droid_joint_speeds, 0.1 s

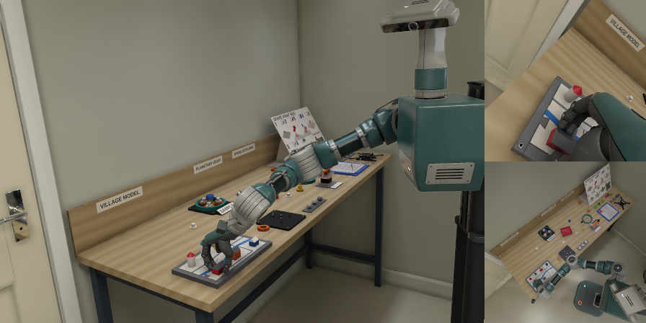R joints 66 1 -83 71 27 -92 96, 610 109 30, 3 0 -100, 89 -45 3, 30, tips 15 25 124, 24 70 125, 6 69 125, -10 40 58, -22 40 53. Torso joints 697. Base. Camera 368 1094 582, 15 -96 -25, -99 -14 -7

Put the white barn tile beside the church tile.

[0.02, 0.01, 0.02, 0.03, 0.01, -0.03, -0.01, 0.68, 0.000, 0.000, 0.000, 0.000, 0.000, 0.000, 0.000, 0.000, 0.000, 0.001, -0.010, 0.001, 0.000, 0.000, 0.000, 0.000, 0.000, 0.000, 0.00]
